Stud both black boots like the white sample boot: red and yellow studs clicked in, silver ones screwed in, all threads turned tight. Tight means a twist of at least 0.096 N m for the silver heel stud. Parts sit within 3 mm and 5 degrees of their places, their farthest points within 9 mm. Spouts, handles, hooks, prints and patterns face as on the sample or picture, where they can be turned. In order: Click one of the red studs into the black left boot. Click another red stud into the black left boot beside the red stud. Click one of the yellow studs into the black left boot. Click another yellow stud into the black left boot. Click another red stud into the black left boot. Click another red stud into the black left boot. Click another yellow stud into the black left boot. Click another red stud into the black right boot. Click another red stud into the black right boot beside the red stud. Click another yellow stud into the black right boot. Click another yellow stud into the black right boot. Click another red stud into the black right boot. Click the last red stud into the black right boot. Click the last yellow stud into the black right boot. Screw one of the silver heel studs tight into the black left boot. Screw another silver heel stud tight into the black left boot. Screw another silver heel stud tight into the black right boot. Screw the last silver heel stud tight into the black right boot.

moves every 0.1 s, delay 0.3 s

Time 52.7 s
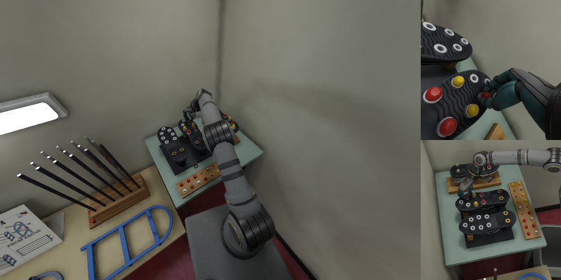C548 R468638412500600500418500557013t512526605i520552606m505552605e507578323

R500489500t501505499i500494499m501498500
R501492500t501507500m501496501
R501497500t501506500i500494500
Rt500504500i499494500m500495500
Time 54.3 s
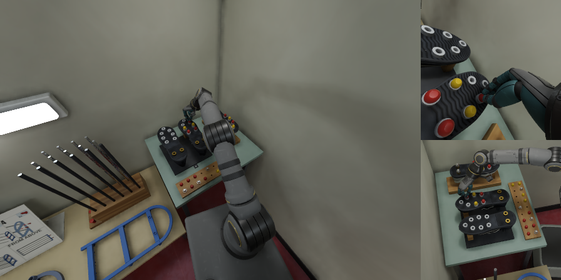C548 R468636412499600502418498558000t512533604i520543605m505548605e507578324

R501498500t501501500i500501500m500499500
R501488497498499499500t501494500i501508500m501505500
R502479490499497499500t500496500i500505500m500501500
R505478473500495500500t500491500i500510500m500507500
R508485455500492500500t500490500i499510500m500508500
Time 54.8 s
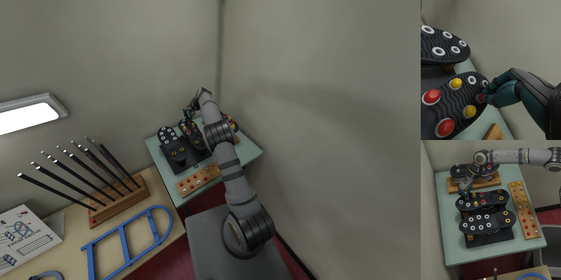C548 R468635412500600501418499558000t512533604i520544605m505548605e507577323

R509495441500490500500e508454459
R510501436499488500500i500505500
R510504435499488500500
R510506435499488500500
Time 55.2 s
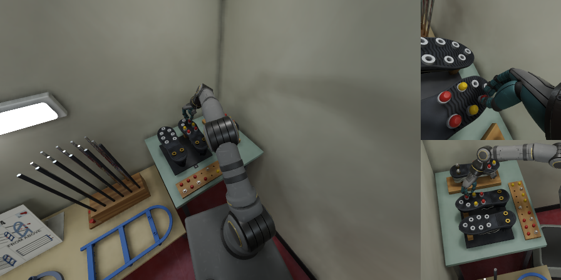C548 R470629402500600501415499552019t513524604i520555605m505556605e509565313

R510506435499488499500
R510507434499488499500
R510506434499488499500
R511508435499488500500
